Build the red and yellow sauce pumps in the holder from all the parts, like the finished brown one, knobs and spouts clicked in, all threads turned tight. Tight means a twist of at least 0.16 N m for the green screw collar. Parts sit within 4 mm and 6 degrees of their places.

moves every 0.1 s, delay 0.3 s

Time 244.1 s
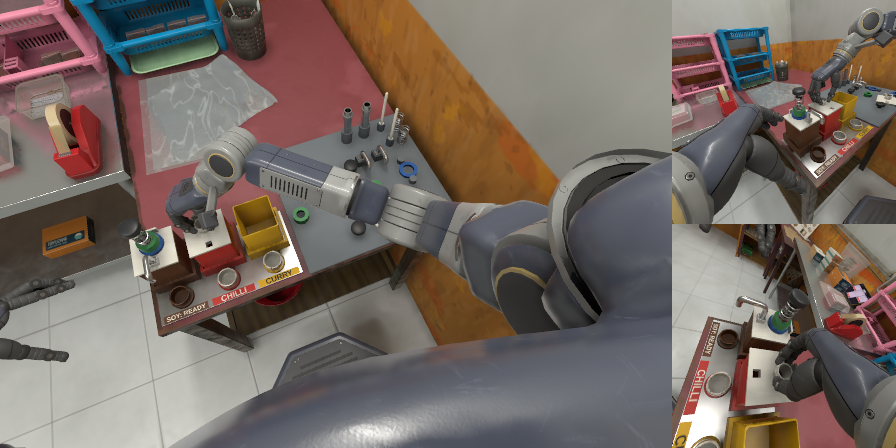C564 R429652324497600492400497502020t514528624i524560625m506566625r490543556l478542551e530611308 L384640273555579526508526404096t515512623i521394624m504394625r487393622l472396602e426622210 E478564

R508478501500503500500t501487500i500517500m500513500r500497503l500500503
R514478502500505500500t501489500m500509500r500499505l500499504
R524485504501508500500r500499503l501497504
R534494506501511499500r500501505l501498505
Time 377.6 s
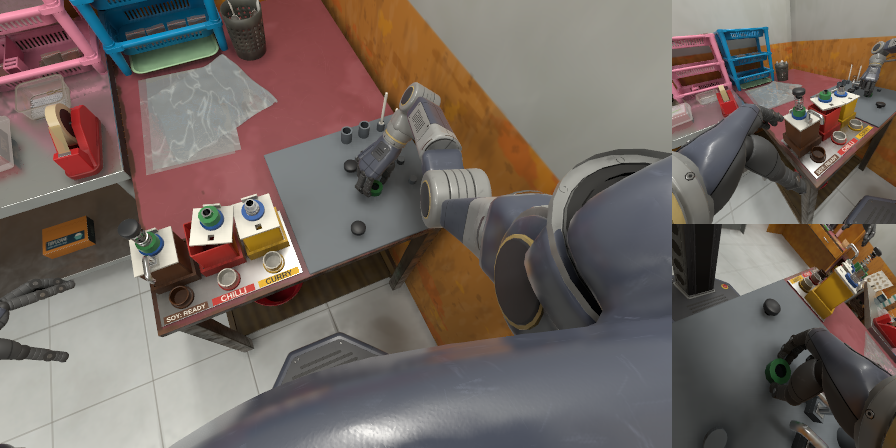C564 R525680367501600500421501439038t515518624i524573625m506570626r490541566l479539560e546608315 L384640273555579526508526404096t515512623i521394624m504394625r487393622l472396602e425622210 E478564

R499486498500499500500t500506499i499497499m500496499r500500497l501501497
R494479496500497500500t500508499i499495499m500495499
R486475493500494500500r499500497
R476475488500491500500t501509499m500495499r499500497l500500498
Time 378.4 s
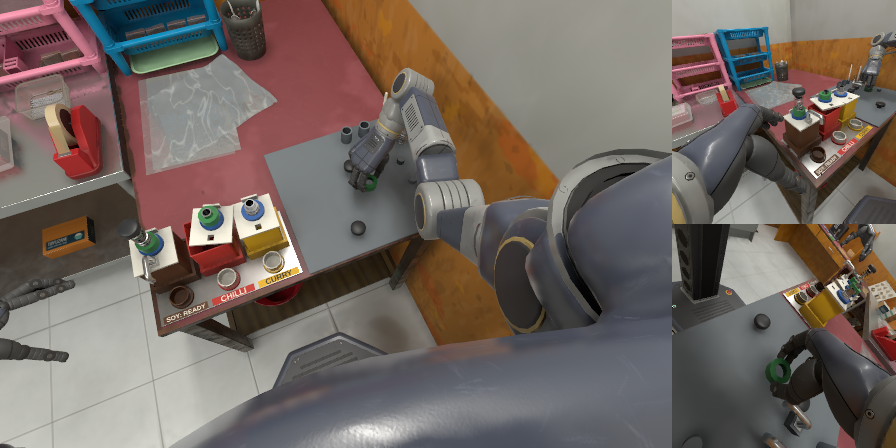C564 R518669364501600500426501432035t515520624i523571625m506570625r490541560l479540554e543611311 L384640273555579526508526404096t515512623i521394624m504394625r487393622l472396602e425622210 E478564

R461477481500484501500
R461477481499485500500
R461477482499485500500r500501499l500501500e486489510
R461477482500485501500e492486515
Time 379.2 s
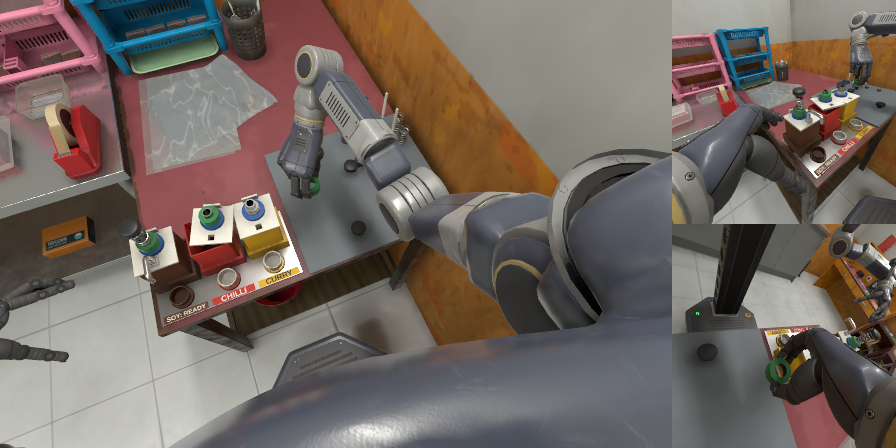C564 R483649348501600501465501406035t515521624i524571625m506570625r490542556l478542551e530607313 L384640273555579526508526404096t515512623i521394624m504394625r487393622l472396602e426622210 E478564

R464482483500486501500e470476507
R470490486500488501500
R477500489500491501500
R487509492500494500500
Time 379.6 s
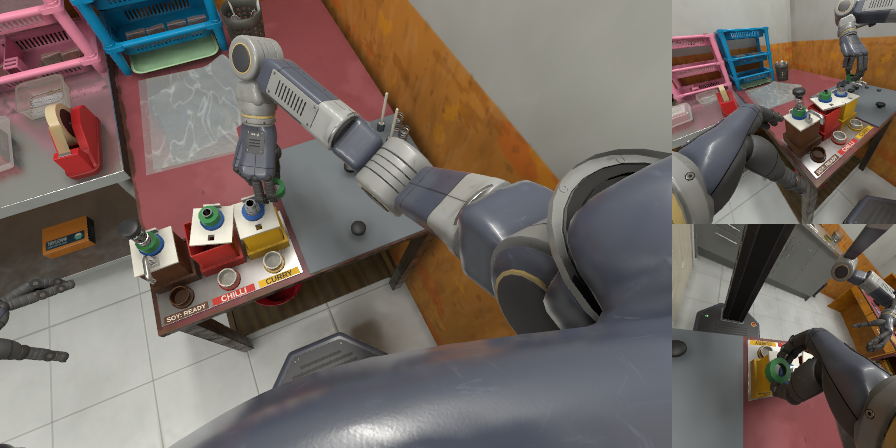C564 R465639340502600501489501401034t515521624i524571625m506570625r490542556l478542551e521598319 L384640273555579526508526404096t515512623i521394624m504394625r487393622l472396602e426622210 E478564

R494513496500497500500
R498510498
hold
R501500499500500501500
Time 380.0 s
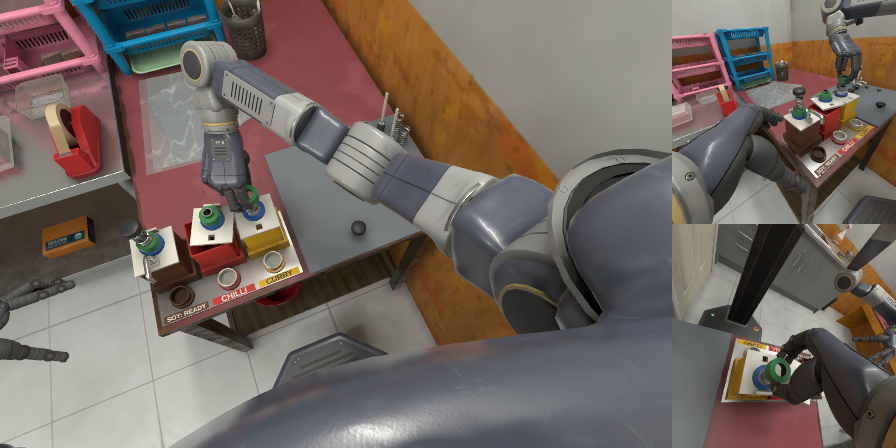C564 R454639335502600501504500400034t515521624i524571625m506570625r490542556l478542551e510591318 L384640273555579526508526404096t515512623i521394624m504394625r487393622l472396602e426622210 E478564

hold
hold
hold
hold
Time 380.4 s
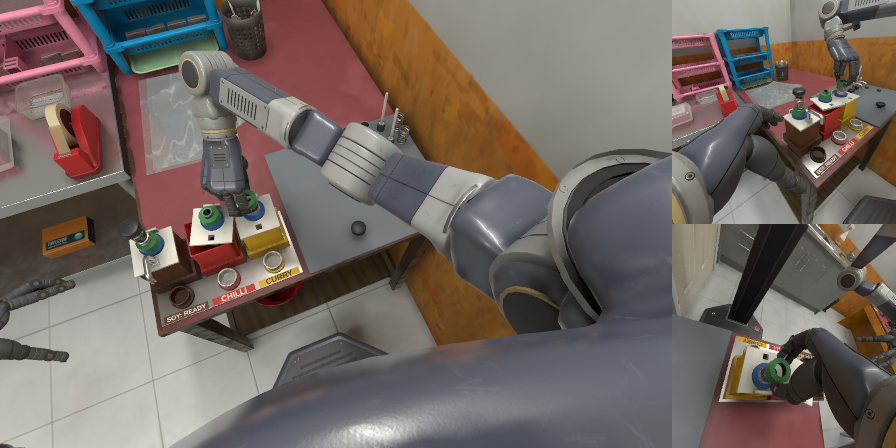C564 R453641335501600500504500400034t515521624i524571625m506570625r490542556l478542551e509591318 L384640273555579526508526404096t515512623i521394624m504394625r487393622l472396602e426622210 E478564

R503500499
hold
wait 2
R503499500
R504499501t502511498i499494499m500495499r500501499
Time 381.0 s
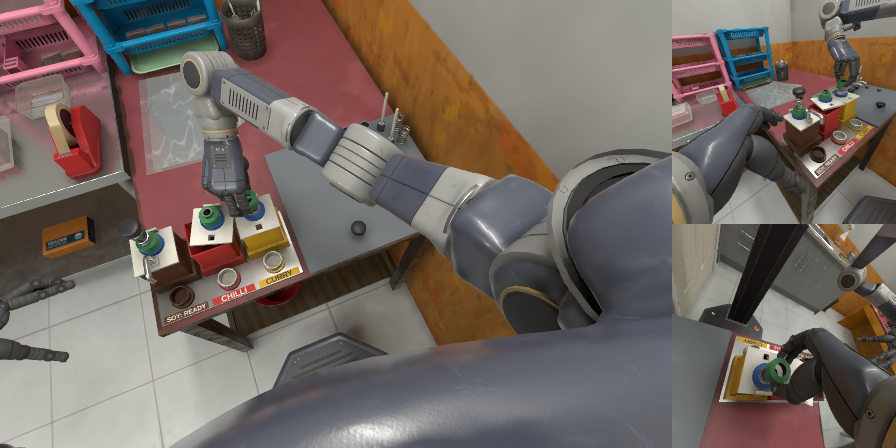C564 R453641335501600500504500400034t515521624i524571625m506570625r490542556l478542551e510591318 L384640273555579526508526404096t515512623i521394624m504394625r487393622l472396602e426622210 E478564

R503500501
R502502500
R502503499
R502504499
R501504500
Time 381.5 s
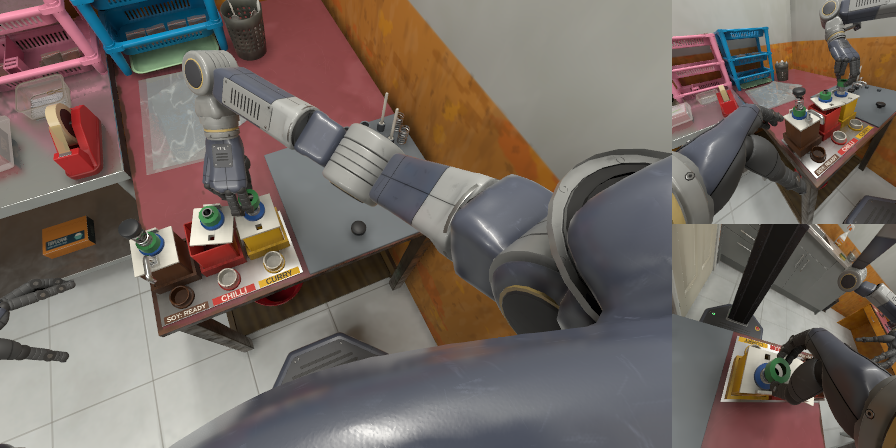C564 R454642335501600500504500400034t516521624i524571625m506570625r490543556l478542551e510592318 L384640273555579526508526404096t515512623i521394624m504394625r487393622l472396602e426622210 E478564

R501505500499500501500
R502508499
R502509499
R502507499
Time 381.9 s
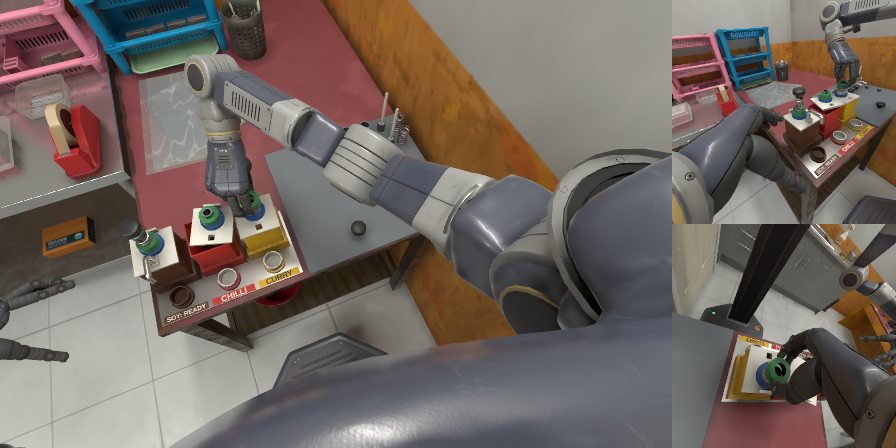C564 R454643335501600500504500400034t516521624i524571625m506570625r490543556l478542551e510592318 L384640273555579526508526404096t515512623i521394624m504394625r487393622l472396602e426622210 E478564

R501504499
R501504499t499511498
hold
R501502499500500500500
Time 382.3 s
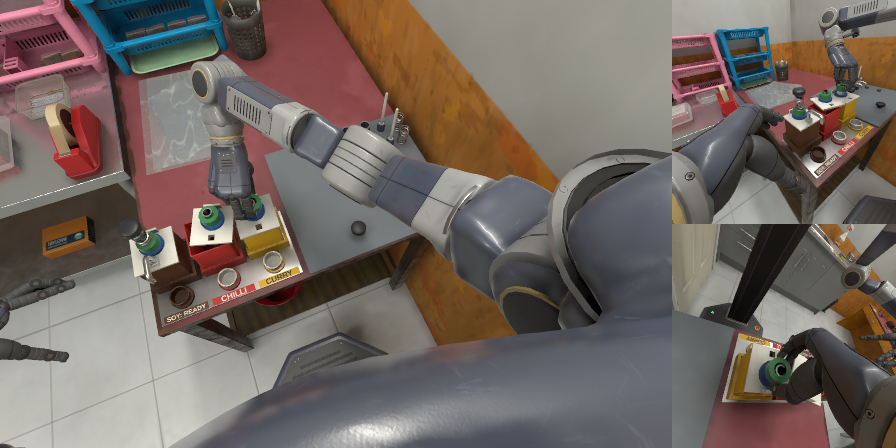C564 R454647335500600499504499400034t516521624i524571625m506570625r490543556l478542551e509592318 L384640273555579526508526404096t515512623i521394624m504394625r487393622l472396602e426622210 E478564

hold
hold
R501496499
R501490499
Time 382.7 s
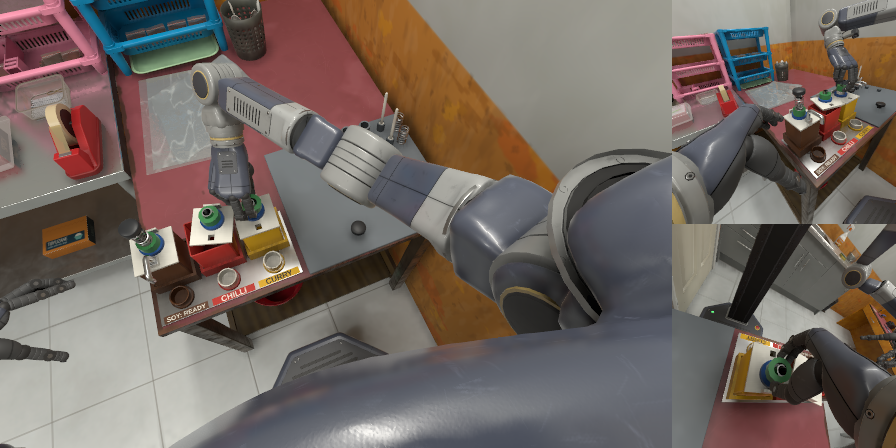C564 R454647336500600499504499400034t516521624i524571625m506569625r490543556l478542551e509592318 L384640273555579526508526404096t515512623i521394624m504394625r487393622l472396602e426622210 E478564

R501486500
R502485499500500499500
R501491498501500495500
R500497498503500491500
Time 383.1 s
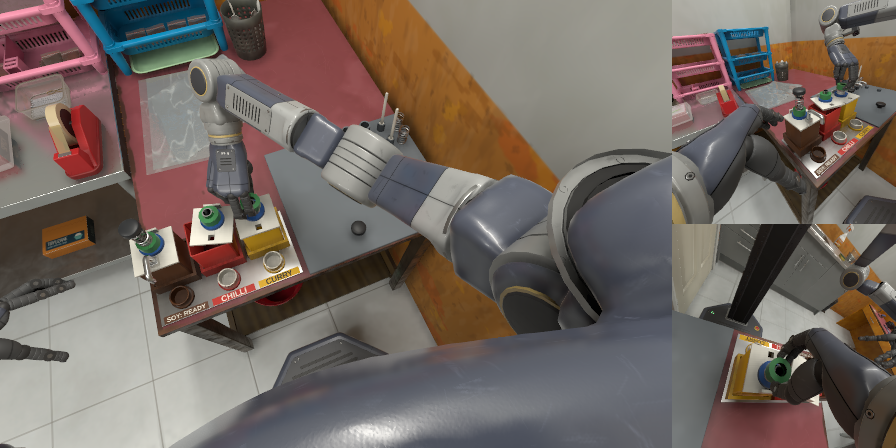C564 R454645335500600499504499400034t515521624i524571625m506570625r490543556l478542551e510592318 L384640273555579526508526404096t515512623i521394624m504394625r487393622l472396602e426622210 E478564

R499499499504500490500
R499500499503500491500
R500500499502500494500
R501499499
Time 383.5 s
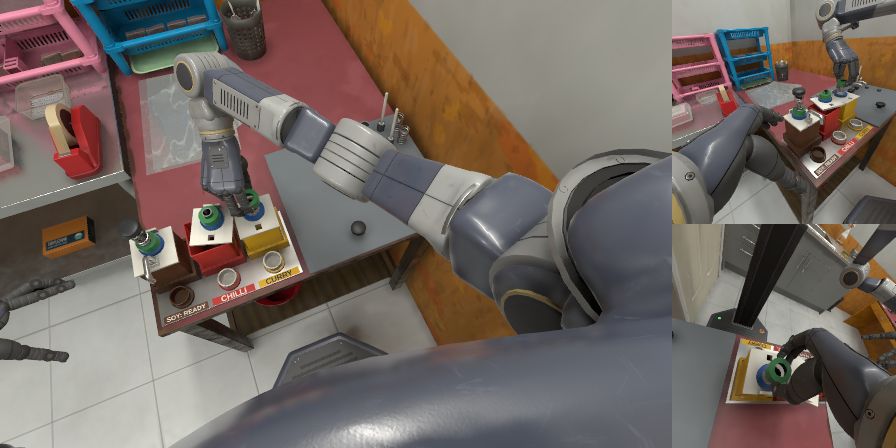C564 R454642335510600502504502400034t515521624i524571625m506570625r490543556l478542551e507589318 L384640273555579526508526404096t515512623i521394624m504394625r487393622l472396602e426622210 E478564

R502499499501500499500
R502499499
hold
hold
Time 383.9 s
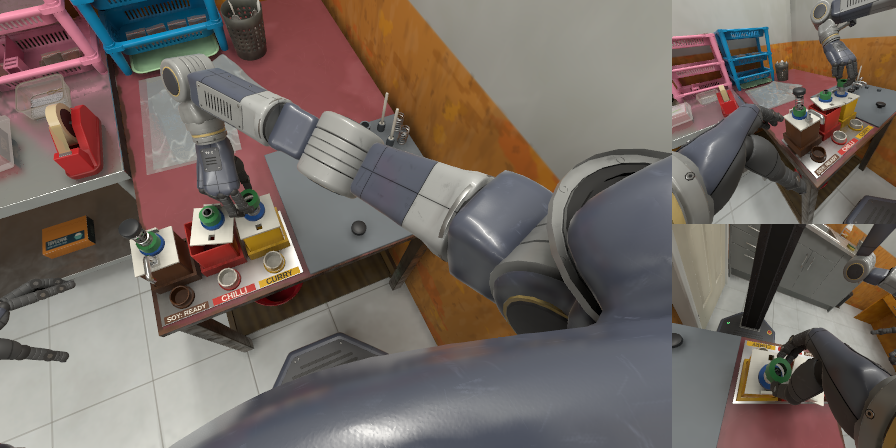C564 R454642335517598504504504400034t515521624i524571625m506570625r490543556l478542551e502584317 L384640273555579526508526404096t515512623i521394624m504394625r487393622l472396602e426622210 E478564

R501500499
R501501498
R501502498
R502504499500500501500
R503505500498500504500
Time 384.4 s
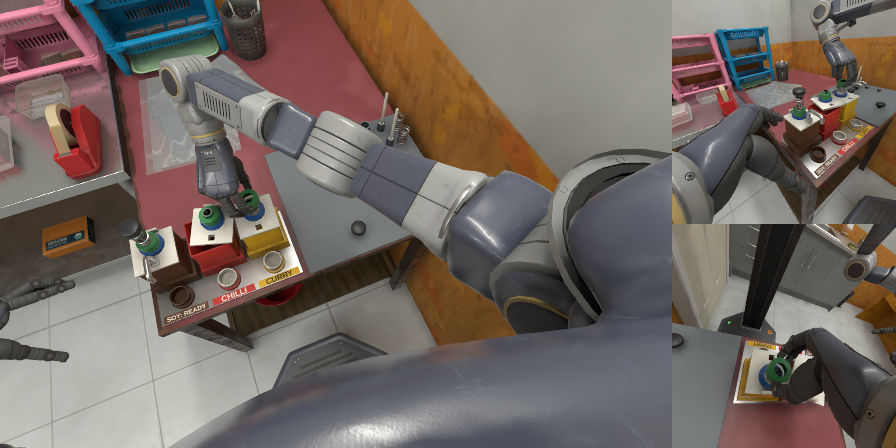C564 R454642335518598505504504400034t515521624i524571625m506570625r490543556l478542551e501584317 L384640273555579526508526404096t515512623i521394624m504394625r487393622l472396602e426622210 E478564

R503505500497500507500t502511498
R504507500497500507500
R504509500498500505500
R502507499499500503500
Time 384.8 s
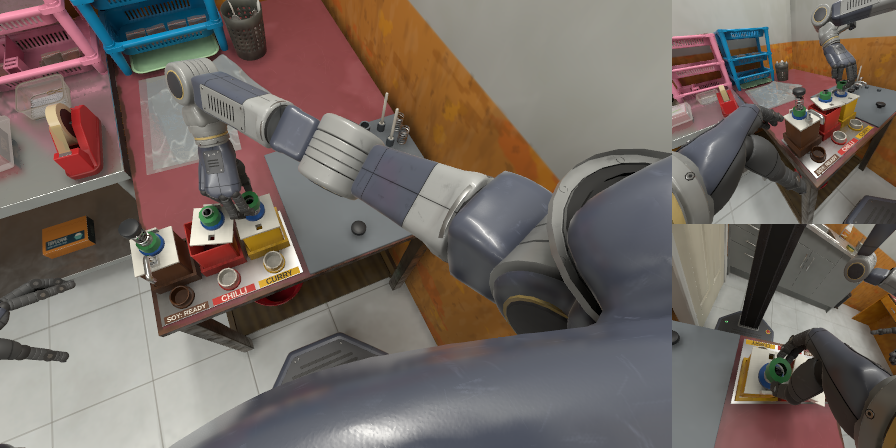C564 R454644335514599503504502400034t515521624i524571625m506570625r490543556l478542551e502585317 L384640273555579526508526404096t515512623i521394624m504394625r487393622l472396602e426622210 E478564

R501504499
R501504499
hold
hold
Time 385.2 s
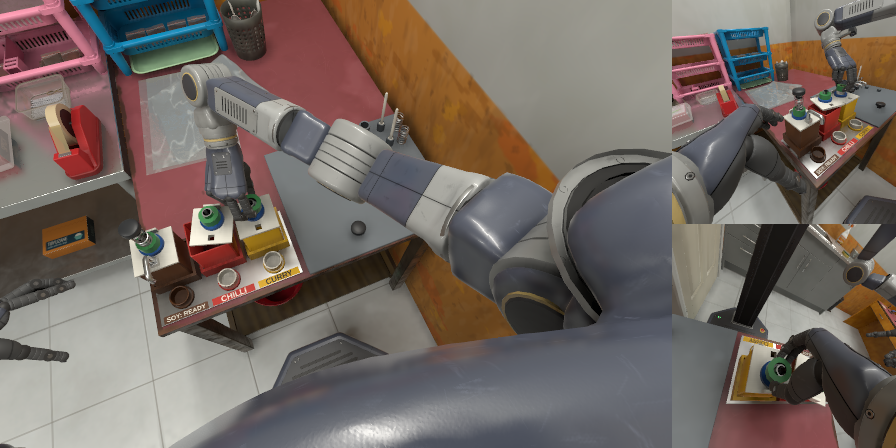C564 R454647335507600500505500400034t516521624i524571625m506569625r490543556l478542551e505588317 L384640273555579526508526404096t515512623i521394624m504394625r487393622l472396602e426622210 E478564

hold
Rt499512498i498494499m500496499
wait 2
R501496499
R501490499
R501486499
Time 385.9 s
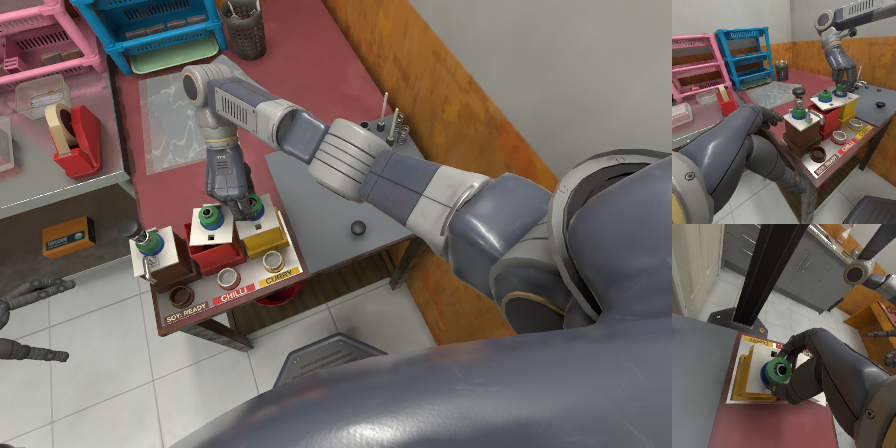C564 R454647336507600500504500400034t516521624i523571625m506569625r490543556l478542551e505588317 L384640273555579526508526404096t515512623i521394624m504394625r487393622l472396602e425622210 E478564

R502485498500500499500
R501490498502500495500
R499497499504500491500
R498500498504500490500
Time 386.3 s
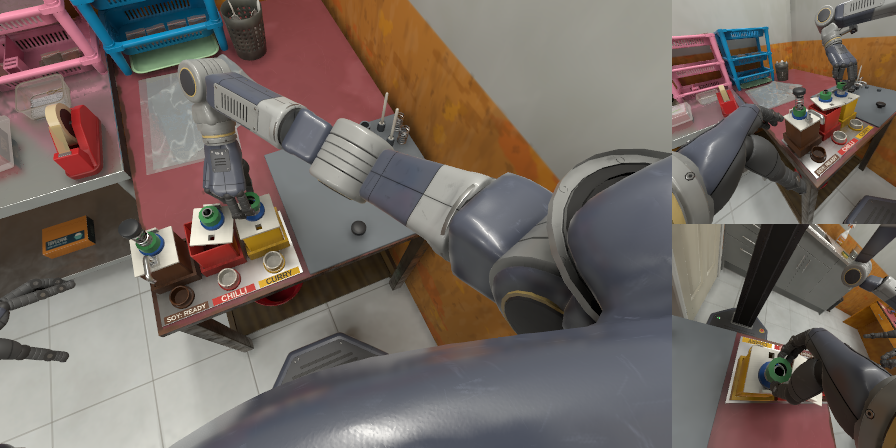C564 R454643335507600500504500400034t515521624i523571625m506570625r490543556l478542551e506588318 L384640273555579526508526404096t515512623i521394624m504394625r487393622l472396602e426622210 E478564

R498500498503500491500
R500499499502500495500
R501499499502500498500
Rt499511498i500494499
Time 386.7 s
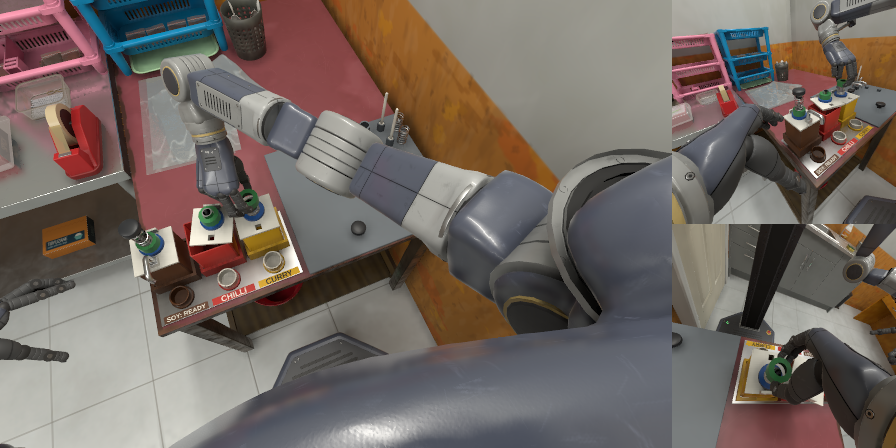C564 R453642335520598505505504400034t515521624i523571625m506570625r490543556l478542551e498581316 L384640273555579526508526404096t515512623i521394624m504394625r487393622l472396602e426622210 E478564

hold
hold
hold
hold
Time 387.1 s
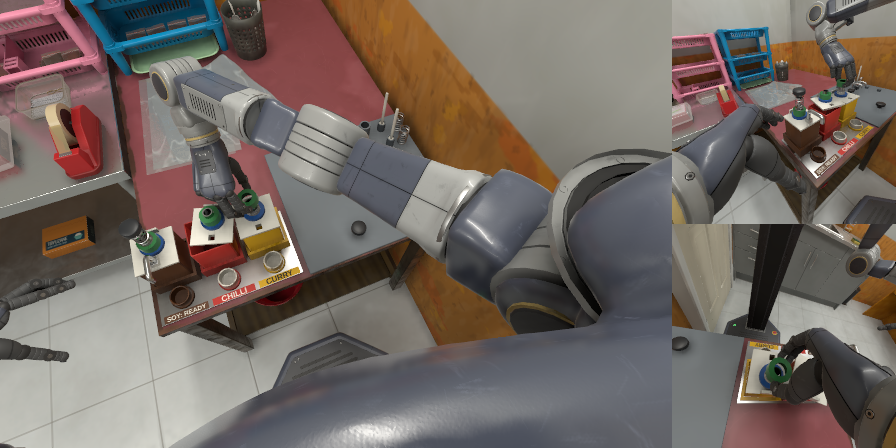C564 R453642335524597507505506400034t515521624i523571625m506570625r490543556l478542551e496579315 L384640273555579526508526404096t515512623i521394624m504394625r487393622l472396602e426622210 E478564

hold
R504498499499500504500t502511498
R505498499497500508500
R506498500497500509500
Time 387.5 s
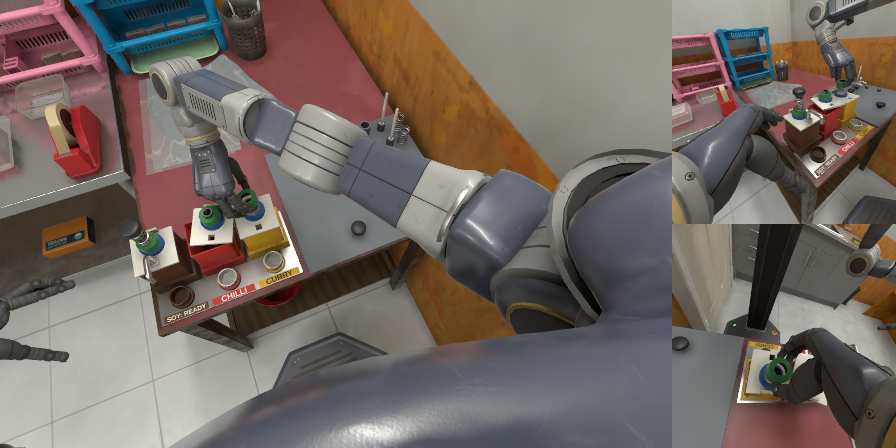C564 R453642335524597507505506400034t514521624i524571625m506570625r490543556l478542551e496579315 L384640273555579526508526404096t515512623i521394624m504394625r487393622l472396602e426622210 E478564

R505498500498499507500
R503499499498500505500
hold
R501499499500500501500
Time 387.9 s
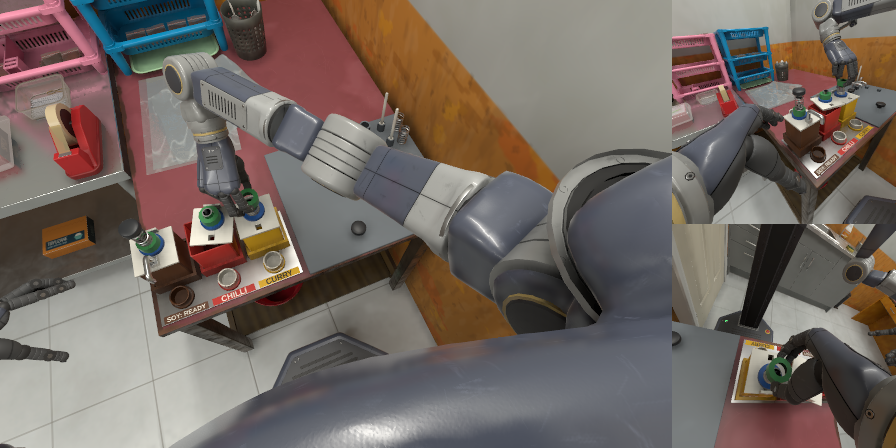C564 R454641335513599504505503400034t515521624i524571625m506570625r490543556l478542551e503586317 L384640273555579526508526404096t515512623i521394624m504394625r487393622l472396602e426622210 E478564

hold
hold
R503501500
R502503500
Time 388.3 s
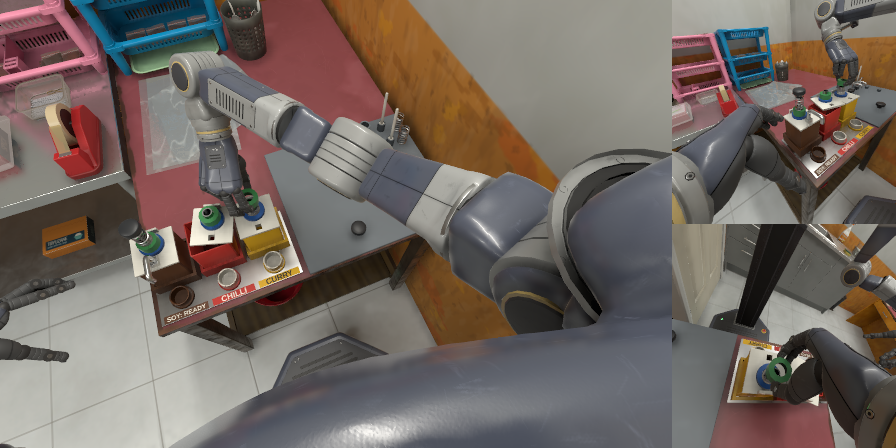C564 R454641335510599502505502400034t515521624i524571625m506570625r490543556l478542551e505588318 L384640273555579526508526404096t515512623i521394624m504394625r487393622l472396602e426622210 E478564

R502504500
R501504499
R502505499
R502506499
R502508499
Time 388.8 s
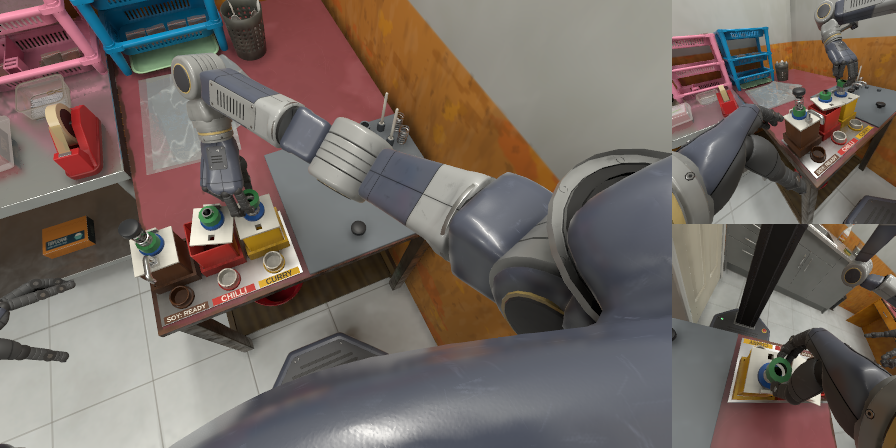C564 R454643336510599502504502400034t515521624i524571625m506570625r490543556l478542551e505588317 L384640273555579526508526404096t515512623i521394624m504394625r487393622l472396602e426622210 E478564

R501508499501500501500
R501507499
R502504499
R501503499
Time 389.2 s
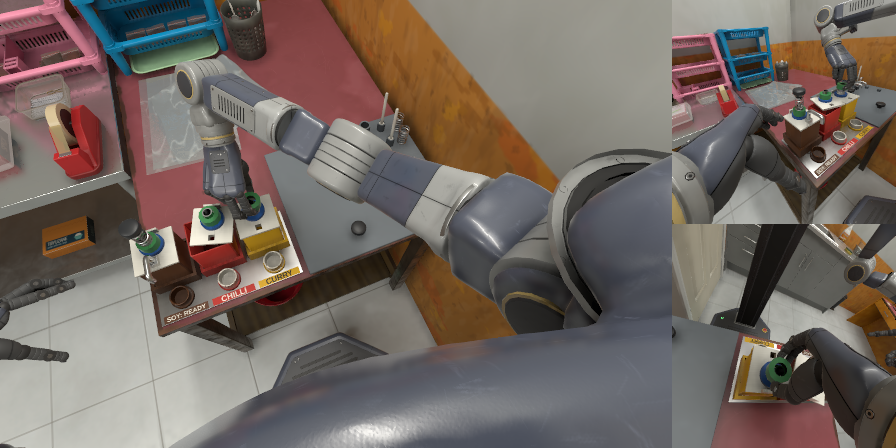C564 R454646336510599503505502400034t515521624i524571625m506570625r490543556l478542551e505588317 L384640273555579526508526404096t515512623i521394624m504394625r487393622l472396602e426622210 E478564

hold
hold
hold
hold
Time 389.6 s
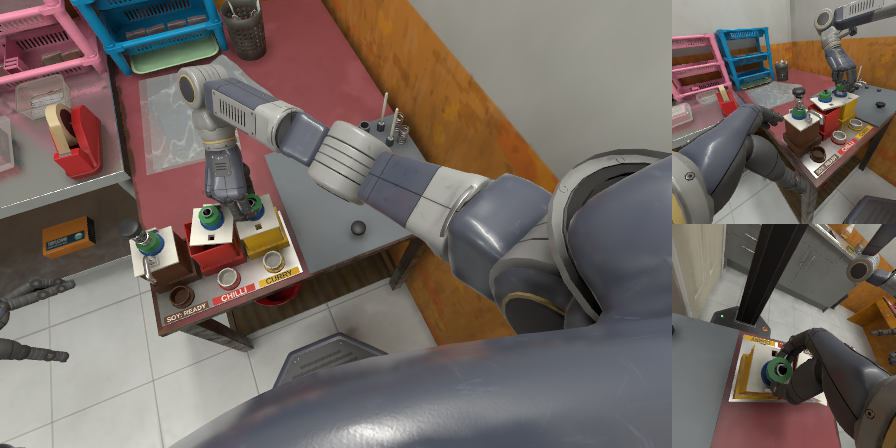C564 R454647336509600503505503400034t515521624i524571625m506570625r490543556l478542551e504588317 L384640273555579526508526404096t515512623i521394624m504394625r487393622l472396602e426622211 E478564

R502496499
R502490499
R502486499
R501485499500500499500
R500491499501500495500
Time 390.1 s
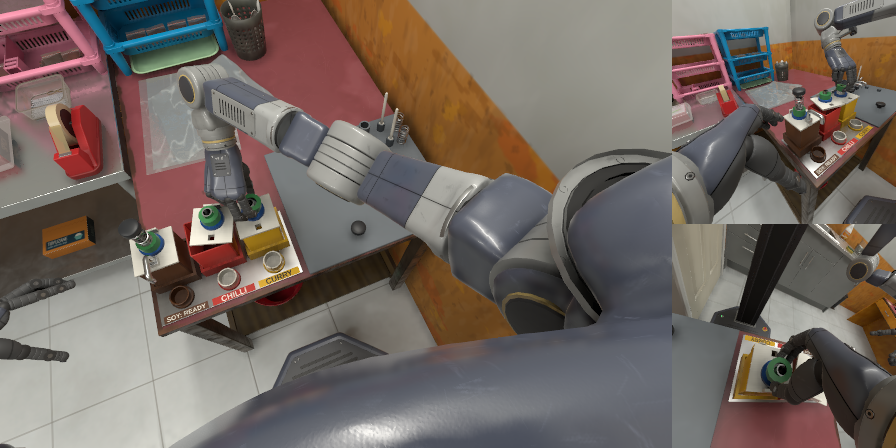C564 R454646336509600503505503400034t515521624i524571625m507570625r490543556l478542551e505589317 L384640273555579526508526404096t515512623i521394624m504394625r487393622l472396602e426622210 E478564

R498497498502500490500
R497500497503500488500
R499499497503500490500
R501498497502500494500
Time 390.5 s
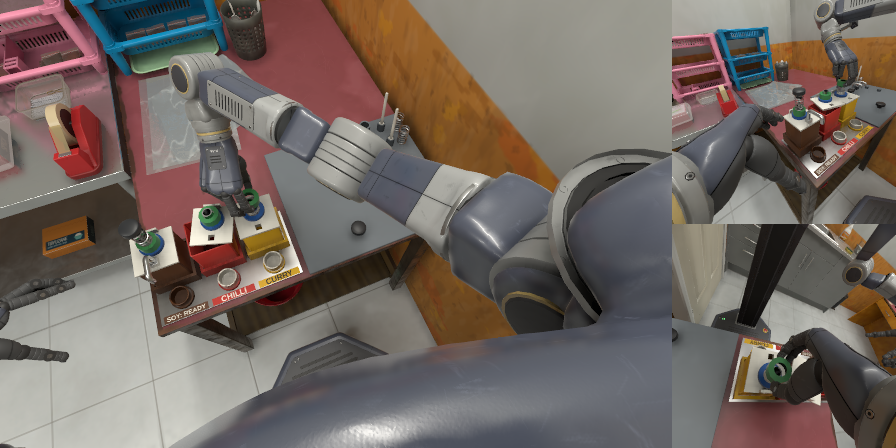C564 R454642336513599504505503400034t515521624i524571625m507570625r490543556l478542551e504587317 L384640273555579526508526404096t515512623i521394624m504394625r487393622l472396602e426622210 E478564

hold
R503499499501500500500
Rt502511498i498493498
hold
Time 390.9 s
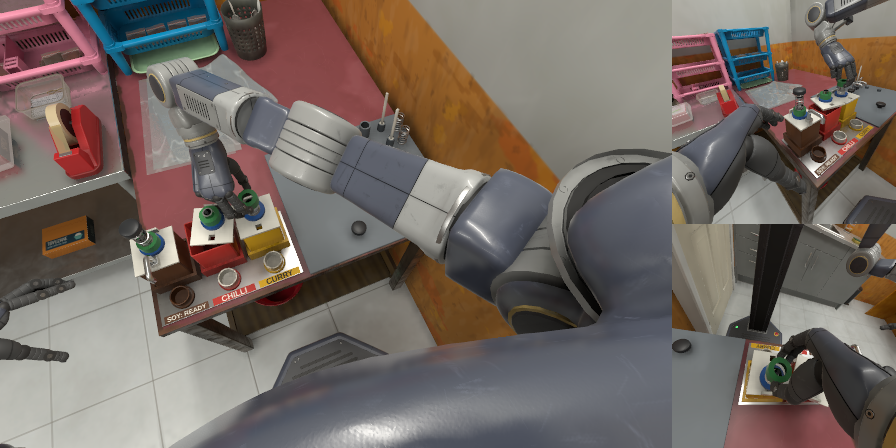C564 R454642335527596507505506400034t515521624i524571625m507570625r490543556l478542551e494576314 L384640273555579526508526404096t515512623i521394624m504394625r487393622l472396602e426622210 E478564

R502499498
hold
hold
hold
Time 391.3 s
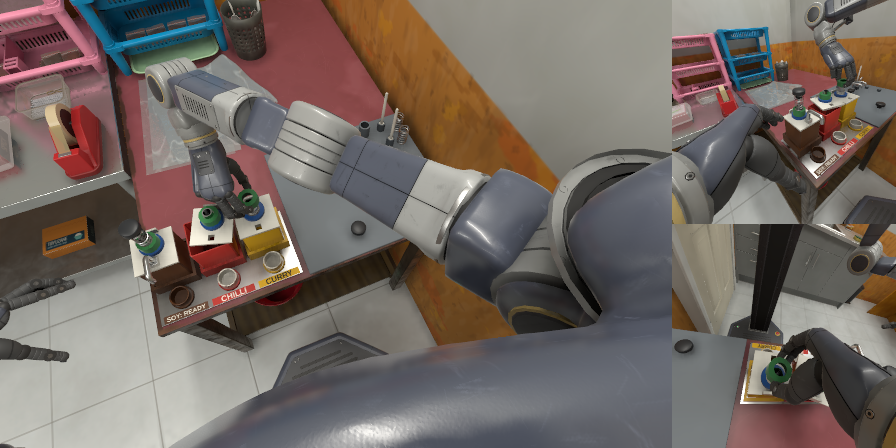C564 R453642335527596508505507400034t516521624i523571625m506570625r490543556l478542551e494577314 L384640273555579526508526404096t515512623i521394624m504394625r487393622l472396602e426622210 E478564

hold
hold
R503499498
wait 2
Rt500511498i500494499m500496499
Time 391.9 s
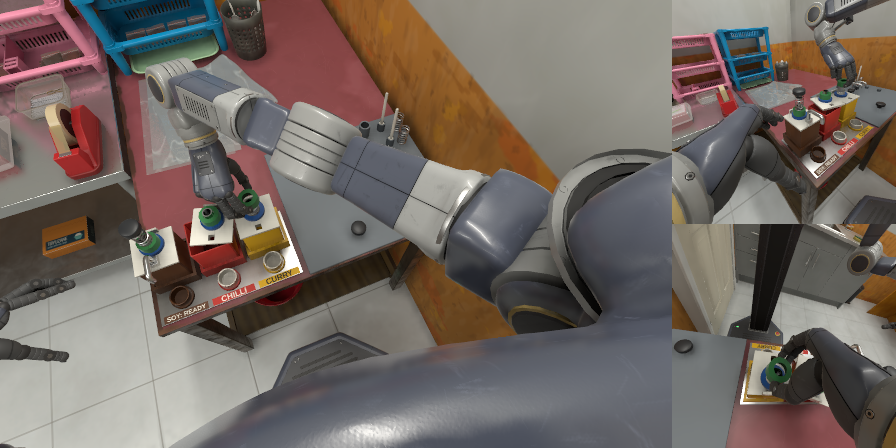C564 R453642335527596508505507400034t516521624i523571625m506570625r490543556l478542551e494578314 L384640273555579526508526404096t515512623i521394624m504394625r487393622l472396602e426622210 E478564

hold
R502499499499500501500
R503498500498500505500
R503498500498500507500
